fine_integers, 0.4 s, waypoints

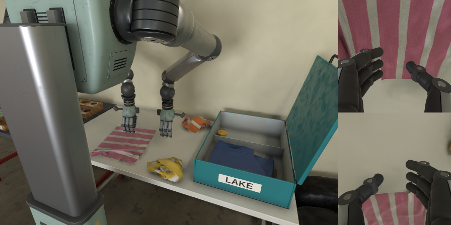R 492 -80 85, 1 0 -100, -99 -15 -1, 40, tips 0 -29 145, 23 28 146, 0 28 146, -23 28 146. L 459 134 84, 1 0 -100, 99 14 1, 40, tips 0 29 145, 23 -28 146, 0 -28 146, -23 -28 146. Base. Camera -420 -490 648, 84 37 -41, 40 -92 -1
49180,-7993,8512,-23784,20413,-69,3955,0,-2927,14485,2303,2781,14632,0,2798,14643,-2303,2771,14631,45877,13423,8417,20544,23645,135,3963,0,2945,14501,2303,-2785,14640,0,-2789,14639,-2303,-2795,14633,0,0,0

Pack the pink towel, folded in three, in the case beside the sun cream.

49283,-7729,8512,-23807,20434,-74,3954,0,-2920,14481,2303,2794,14626,0,2811,14638,-2303,2782,14625,45980,13687,8217,20542,23639,82,3951,0,2935,14496,2303,-2798,14635,0,-2795,14614,-2303,-2808,14628,4306,6227,108
